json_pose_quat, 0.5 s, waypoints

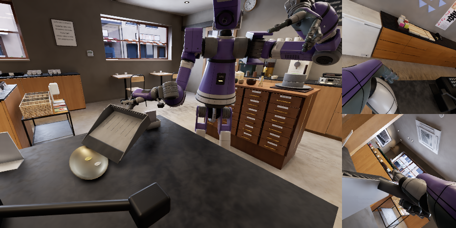R 345 -467 144, -30 -53 -80, 4 -84 54, 0, tips 65 96 79, 21 41 78, 5 40 71, -12 43 67. L 473 109 457, 38 -76 -53, -73 -60 34, 96, tips 15 12 123, 21 -106 124, 4 -106 125, -13 -107 122. Camera 1052 -191 388, -93 -11 -35, -13 99 1
{"right": {"position": [0.345, -0.467, 0.144], "rotation": [0.283, 0.947, -0.026, -0.150], "gripper": 0.000, "thumb": [0.065, 0.096, 0.079], "index": [0.021, 0.041, 0.078], "middle": [0.005, 0.040, 0.071], "ring": [-0.012, 0.043, 0.067]}, "left": {"position": [0.473, 0.109, 0.457], "rotation": [0.334, 0.821, -0.300, 0.353], "gripper": 0.096, "thumb": [0.015, 0.012, 0.123], "index": [0.021, -0.106, 0.124], "middle": [0.004, -0.106, 0.125], "ring": [-0.013, -0.107, 0.122]}}

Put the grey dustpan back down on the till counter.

{"right": {"position": [0.354, -0.463, 0.144], "rotation": [0.287, 0.948, -0.007, -0.137], "thumb": [0.064, 0.096, 0.080], "index": [0.021, 0.041, 0.074], "middle": [0.005, 0.042, 0.066], "ring": [-0.012, 0.044, 0.065]}}
